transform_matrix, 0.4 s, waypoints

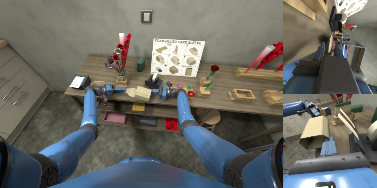R 632 -75 52, 23 96 -18, 97 -24 -1, 2. L 627 144 73, 26 -92 -30, -8 -33 94, 34. Base. Head 0 54. Camera 104 0 754, 58 0 -81, 0 -100 0
right matrix: 0.052 0.972 0.231 0.632 0.178 -0.236 0.955 -0.075 0.983 -0.008 -0.185 0.052; gripper: 0.002
left matrix: 0.961 -0.082 0.264 0.627 0.223 -0.333 -0.916 0.144 0.163 0.939 -0.302 0.073; gripper: 0.034
base: 0.000 0.000 0.000
head: 0.000 0.949

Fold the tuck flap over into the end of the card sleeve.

right matrix: 0.052 0.972 0.231 0.632 0.177 -0.236 0.955 -0.075 0.983 -0.008 -0.184 0.052; gripper: 0.000
left matrix: 0.962 -0.075 0.262 0.627 0.222 -0.337 -0.915 0.131 0.157 0.939 -0.307 0.070
head: -0.002 0.948
